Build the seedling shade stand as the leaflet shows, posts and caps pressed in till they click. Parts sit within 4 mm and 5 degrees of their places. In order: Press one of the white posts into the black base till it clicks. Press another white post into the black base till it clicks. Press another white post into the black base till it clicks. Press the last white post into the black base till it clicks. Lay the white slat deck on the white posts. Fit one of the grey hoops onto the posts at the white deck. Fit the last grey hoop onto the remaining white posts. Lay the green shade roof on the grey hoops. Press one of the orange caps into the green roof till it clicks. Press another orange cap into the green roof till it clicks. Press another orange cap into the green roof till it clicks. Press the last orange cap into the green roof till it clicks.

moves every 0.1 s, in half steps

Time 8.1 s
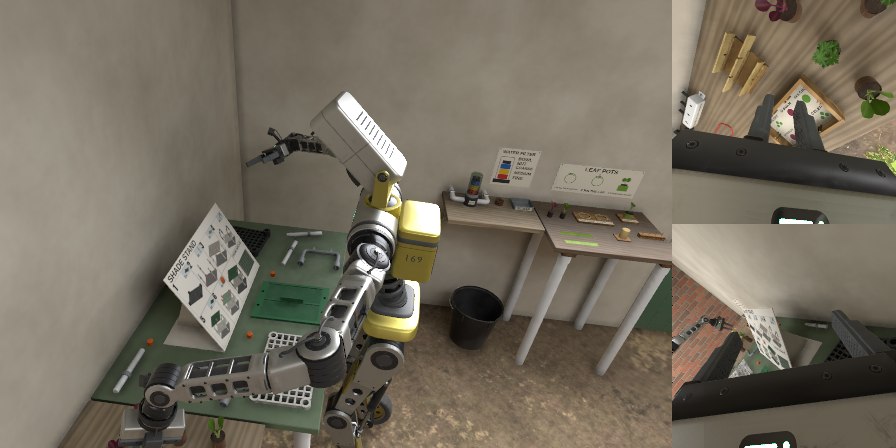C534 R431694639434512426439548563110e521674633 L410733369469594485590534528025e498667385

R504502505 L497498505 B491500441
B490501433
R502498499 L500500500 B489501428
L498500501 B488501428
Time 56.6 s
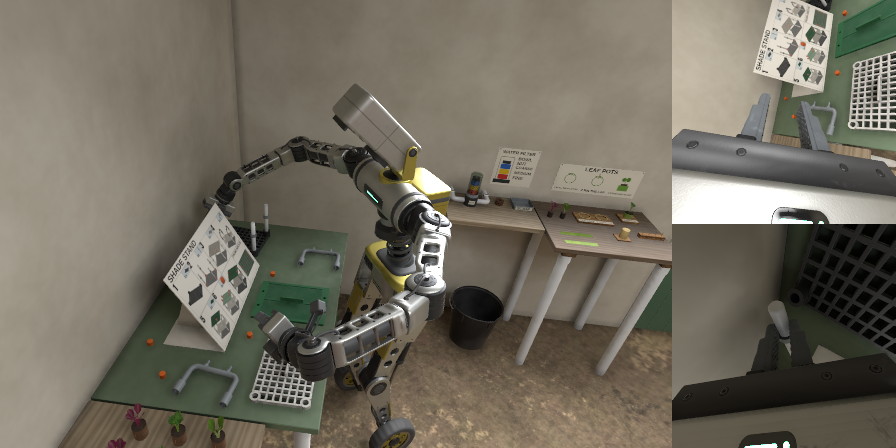C534 R384749605449584482578554531014e472680648 L467684420447539575556583497034e553663423

R495462515549478517500
R492464506551476518500
R490466499551476518500
R489468494552478516500
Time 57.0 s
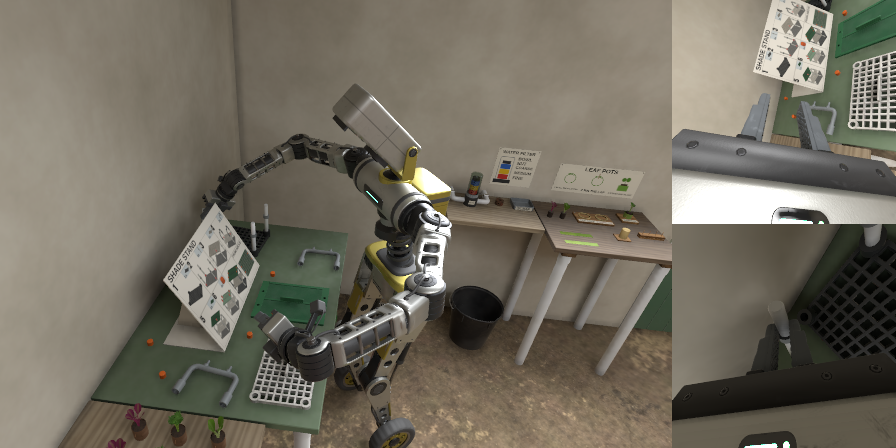C534 R382741607439579503563546562014e471678647 L467684420447539575556583497034e553663423

R488472492552478516500
R488476492551476518500e486496485
R490482492549476517500e486496485
R491488495549476517500
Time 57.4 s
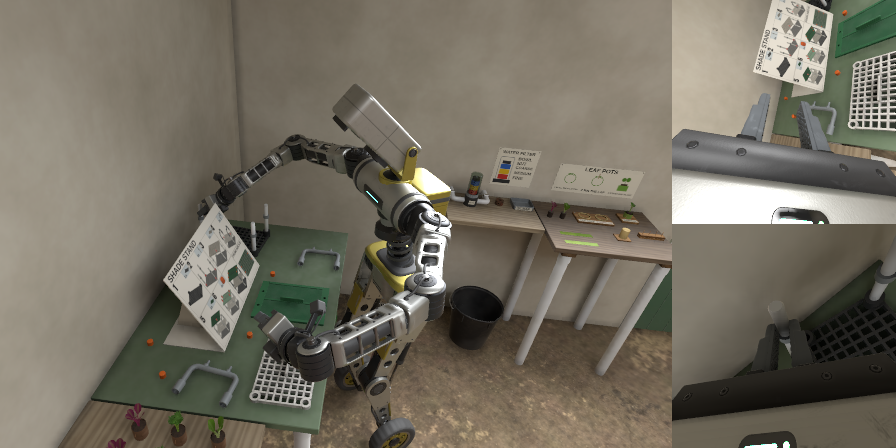C534 R380736606428566520546524585014e468678644 L467684420447539575556583497034e553663423

R492496497547476516500
R496502501539480516500
R497504501528486512500
R500504500515492505500
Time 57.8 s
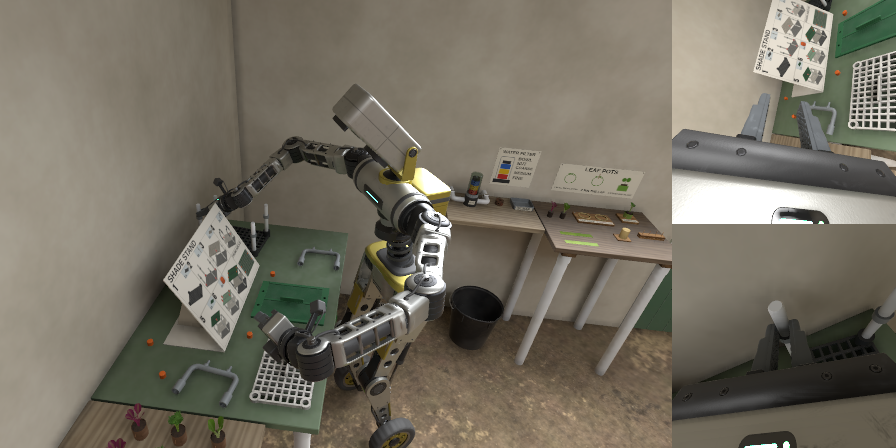C534 R379735605418551526531502595014e467680642 L467684420447539575556583497034e553663423

hold
hold
hold
R497504501
R495510502498500499500
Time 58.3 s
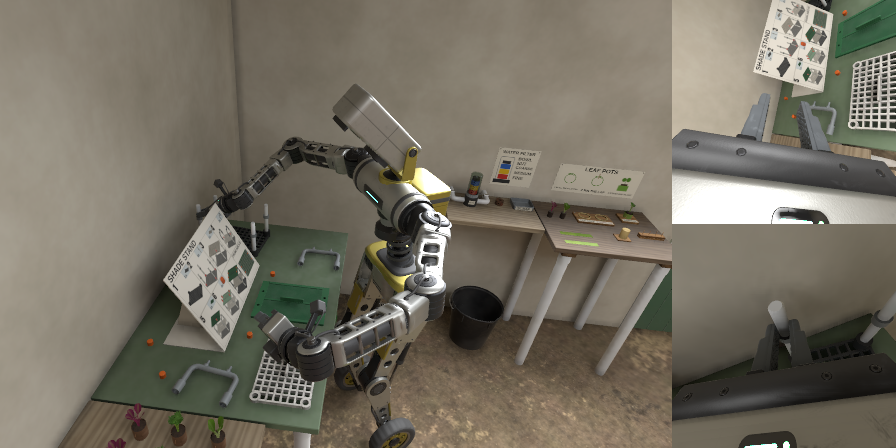C534 R379736605418550526530500595014e467680642 L467684420447539575556583497034e553663423

R496514501
R497514501
R500512500
R502512501
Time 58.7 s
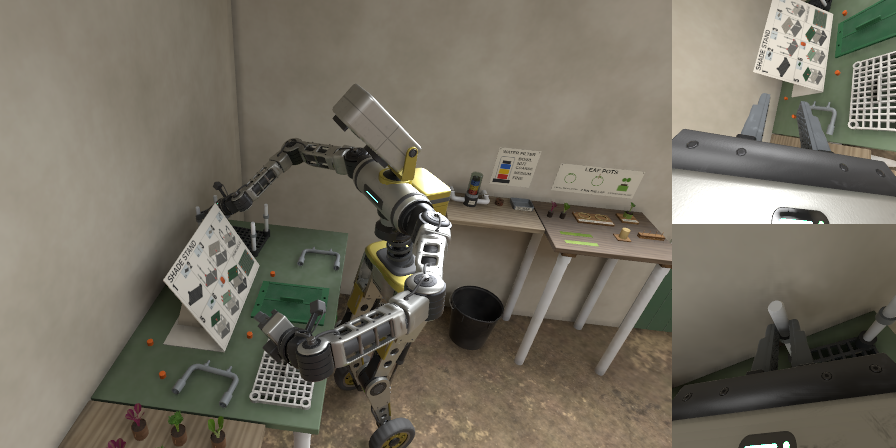C534 R378739605418551526530501595014e467681641 L467684420447539575556583497034e553663423

R500516500
R500522500
R500524500
R500524500
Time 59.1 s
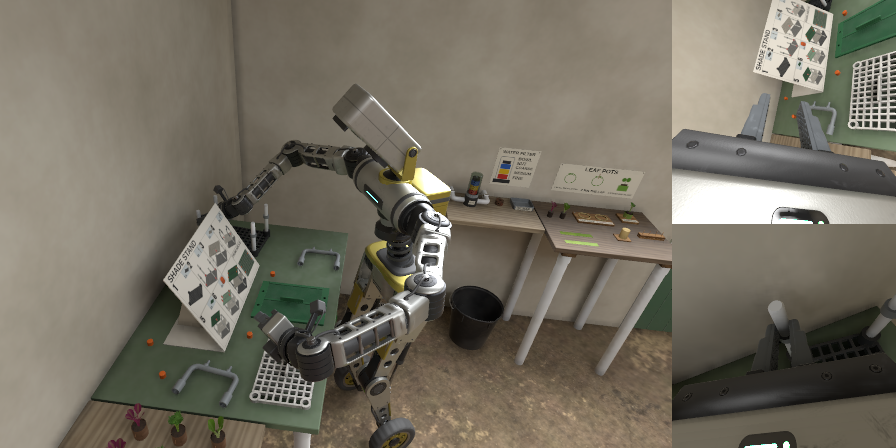C534 R378743605418551525530501595014e466683640 L467684420447539575556583497034e553663423

R499528502
R499534504
R501546504
R502552505
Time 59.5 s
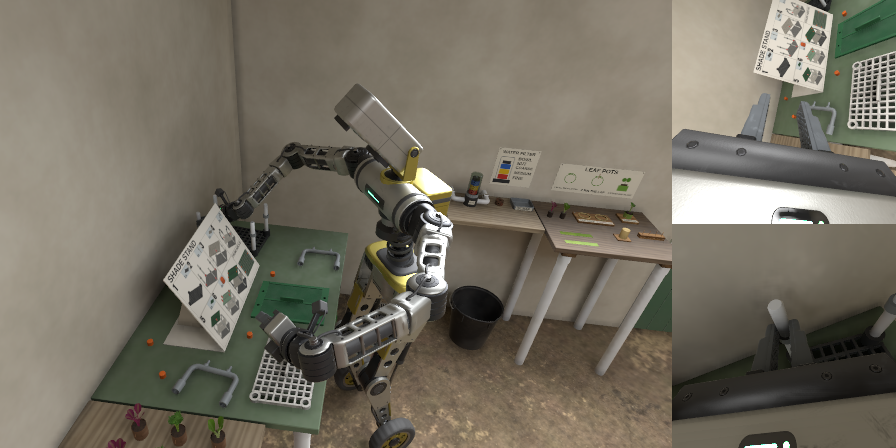C534 R378745606415547526530501595015e466685638 L468684420447539575555583497034e553663423

R502554507
hold
hold
R501536504499500491500
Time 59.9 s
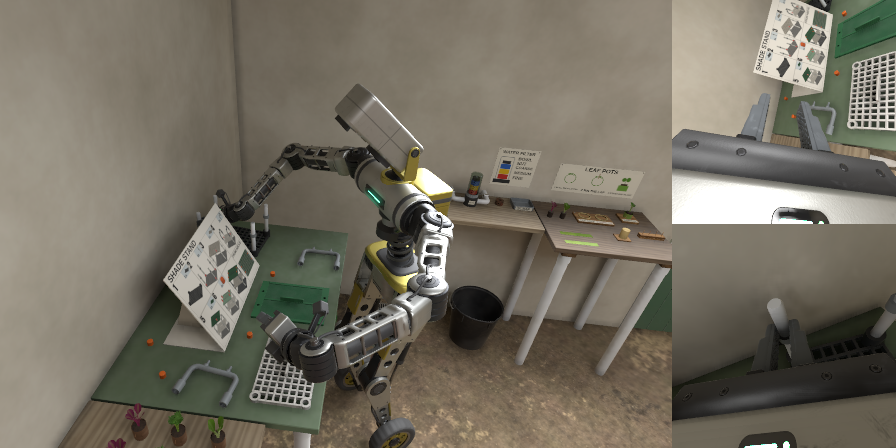C534 R378745606415545526530501595014e466686638 L469684420447538575555583497034e553663423

R501520503500500494500
R499510502499500496500
R500502500499500497519
R500500500
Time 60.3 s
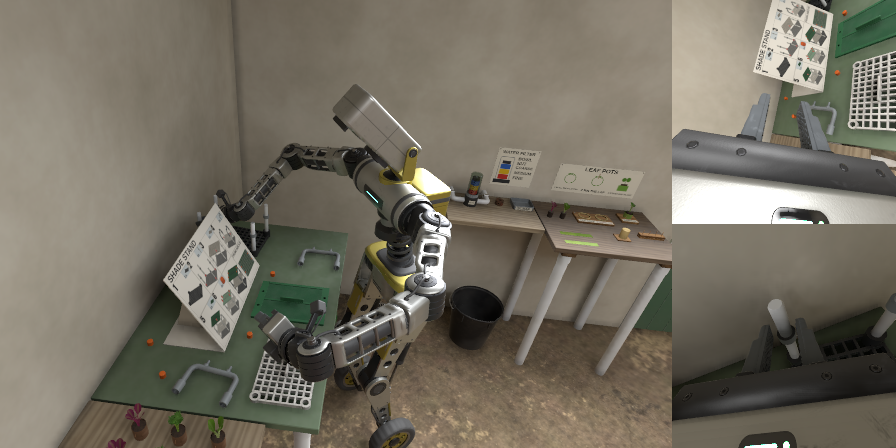C534 R378745605415545526530501595033e466685639 L467684420447539575556583497034e553663423

hold
R498498499500500500500
R503496499 L501502503500500500497
R523486493 L500510513499504496500
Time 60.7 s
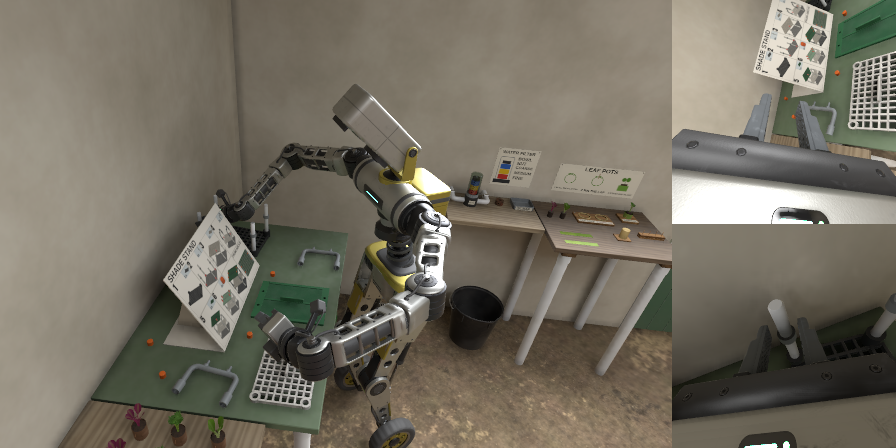C534 R379745605415545526530501595033e466685639 L467685421447539575556583496031e553663423

R542474489501498498500 L502522524497508490500
R541478497505490485500 L503544535496512488500
R530490512510484470500 L502562537494514485500
R514508532516480459500 L502574537493514483500
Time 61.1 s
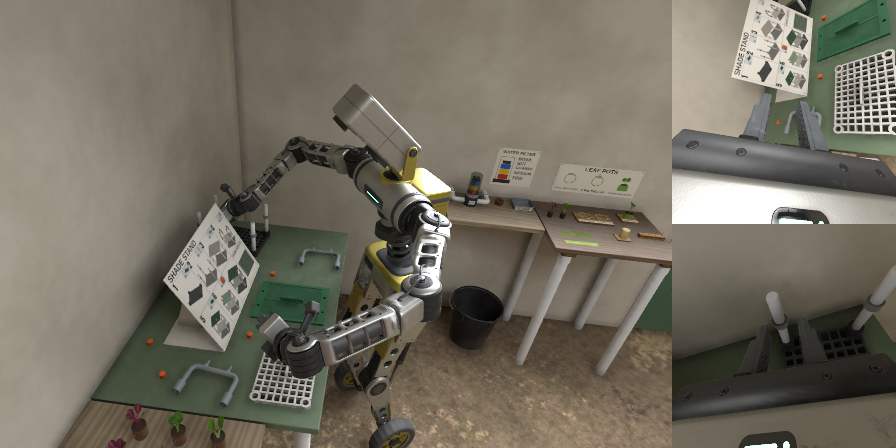C534 R386741606420556522522492597033e470681645 L468695428458546578563577488031e552664424

R501522547521480458500 L503574535493514483500
R496528554523482459500e501480504 L503574533493512483500
R499526552523484457500 L503574533492510480500
R506514544521486457500 L505574534491508478500
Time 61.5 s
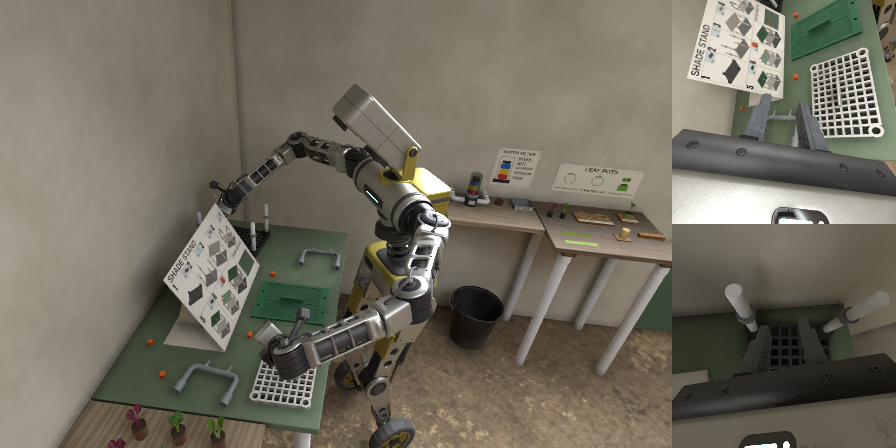C534 R386746617438575524504472596033e471676647 L469711435472555578572566479031e547667425

R519500532519486458500 L506574532491506476500
R539470503514488467500e497492501 L508574532491504476500e478508507
R558444473508492477500e510476514 L510574533492502474500e478506509
R566430451499496489500 L510570533493498472500
